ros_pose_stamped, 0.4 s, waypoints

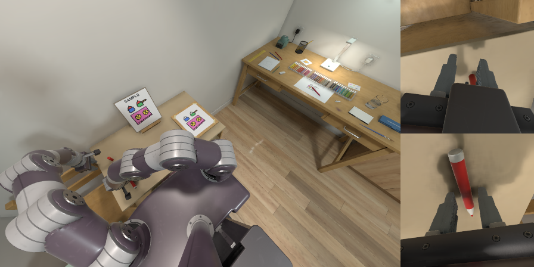R 382 184 27, 28 0 -96, -4 100 -1, 34. L 571 290 73, 15 3 -99, 93 -33 13, 34. Base. Camera -7 -40 861, 36 -32 -88, -66 -75 0
right_pose: {position: {x: 0.3825, y: 0.1838, z: 0.0267}, orientation: {x: -0.019, y: 0.990, z: -0.001, w: 0.143}}
right_gripper: {position: 0.0344}
left_pose: {position: {x: 0.5709, y: 0.2897, z: 0.0732}, orientation: {x: 0.813, y: 0.577, z: 0.069, w: 0.028}}
left_gripper: {position: 0.0339}
base: {forward: 0.0000, left: 0.0000, turn_left: 0.000}

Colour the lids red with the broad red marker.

right_pose: {position: {x: 0.3885, y: 0.1844, z: 0.0147}, orientation: {x: -0.019, y: 0.989, z: 0.001, w: 0.144}}
left_pose: {position: {x: 0.5699, y: 0.2898, z: 0.0739}, orientation: {x: 0.813, y: 0.577, z: 0.069, w: 0.028}}
base: {forward: 0.0000, left: -0.0002, turn_left: 0.000}
